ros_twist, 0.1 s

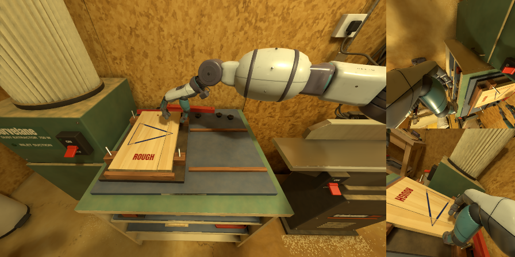R 735 83 926, 5 15 -99, 25 95 16, 51, tips 21 22 153, 30 93 155, 6 93 154. L 297 473 912, 51 -86 0, 0 0 100, 45, tips 21 -25 153, 30 -90 154, 6 -90 155. Base. Head 0 40. Camera 257 0 1260, 77 0 -64, 0 -100 0

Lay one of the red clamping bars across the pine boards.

right_twist: {linear: {x: 0.185, y: -0.061, z: 0.031}, angular: {x: 0.07, y: -0.08, z: -1.25}}
right_gripper: {position: 0.045}
right_thumb: {thumb_x: 0.000, thumb_y: 0.015, thumb_z: 0.005}
right_index: {index_x: 0.000, index_y: -0.012, index_z: 0.000}
right_middle: {middle_x: -0.004, middle_y: -0.021, middle_z: 0.000}
left_twist: {linear: {x: 0.000, y: 0.000, z: 0.000}, angular: {x: 0.00, y: 0.00, z: 0.00}}
left_gripper: {position: 0.045}
left_thumb: {thumb_x: 0.000, thumb_y: 0.000, thumb_z: 0.000}
left_index: {index_x: 0.000, index_y: 0.000, index_z: 0.000}
left_middle: {middle_x: 0.000, middle_y: 0.000, middle_z: 0.000}
cmd_vel: {linear: {x: 0.000, y: 0.000}, angular: {z: 0.00}}
head: {pan: 0.00, tilt: 0.00}
